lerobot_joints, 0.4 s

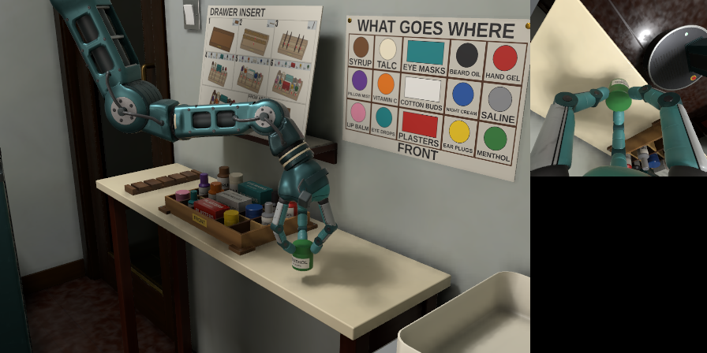R joints 39 16 79 -15 -57 -157, 420 -308 899, 0 0 -100, -53 85 0, 33, tips 0 -25 152, 22 13 151, -22 12 151. Torso joints 826. Base. Camera -54 -1131 1335, 41 86 -31, 90 -44 -1
{"j1.pos": 39.2, "j2.pos": 15.7, "j3.pos": 79.4, "j4.pos": -14.5, "j5.pos": -57.3, "j6.pos": -157.4, "grip.pos": 22, "thumb_x.pos": 0.0, "thumb_y.pos": -24.7, "thumb_z.pos": 151.7, "index_x.pos": 21.7, "index_y.pos": 12.5, "index_z.pos": 151.3, "middle_x.pos": -21.6, "middle_y.pos": 12.5, "middle_z.pos": 151.5, "t1.pos": 826.3, "forward.pos": 0.0, "left.pos": 0.0, "turn_left.pos": 0.0}

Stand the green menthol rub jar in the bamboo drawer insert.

{"j1.pos": 27.9, "j2.pos": 5.2, "j3.pos": 96.7, "j4.pos": -20.0, "j5.pos": -67.4, "j6.pos": -148.8, "grip.pos": 12, "thumb_x.pos": 0.0, "thumb_y.pos": -13.4, "thumb_z.pos": 147.3, "index_x.pos": 9.0, "index_y.pos": 4.9, "index_z.pos": 145.4, "middle_x.pos": -7.4, "middle_y.pos": 4.5, "middle_z.pos": 145.2, "t1.pos": 826.3, "forward.pos": -0.1, "left.pos": 0.0, "turn_left.pos": 0.0}
